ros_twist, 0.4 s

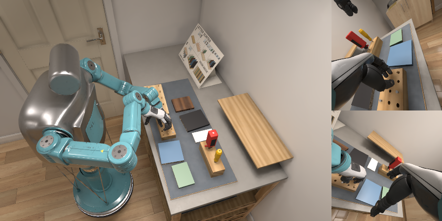R 462 1 257, 0 0 -100, 100 0 0, 96, tips 15 -12 123, 21 106 124, 4 106 125. L 487 99 91, 0 1 -100, -79 61 0, 15, tips 15 -32 124, 24 -62 125, 7 -62 125. Base. Camera 529 -694 1219, -2 63 -78, 100 4 0

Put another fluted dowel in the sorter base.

right_twist: {linear: {x: 0.000, y: 0.000, z: 0.000}, angular: {x: 0.00, y: 0.00, z: 0.00}}
right_gripper: {position: 0.096}
right_thumb: {thumb_x: 0.000, thumb_y: 0.000, thumb_z: 0.000}
right_index: {index_x: 0.000, index_y: 0.000, index_z: 0.000}
right_middle: {middle_x: 0.000, middle_y: 0.000, middle_z: 0.000}
left_twist: {linear: {x: 0.000, y: -0.056, z: -0.013}, angular: {x: 0.00, y: 0.00, z: 0.00}}
left_gripper: {position: 0.016}
left_thumb: {thumb_x: 0.000, thumb_y: 0.000, thumb_z: 0.000}
left_index: {index_x: 0.000, index_y: 0.000, index_z: 0.000}
left_middle: {middle_x: 0.000, middle_y: 0.000, middle_z: 0.000}
cmd_vel: {linear: {x: 0.000, y: 0.000}, angular: {z: 0.000}}
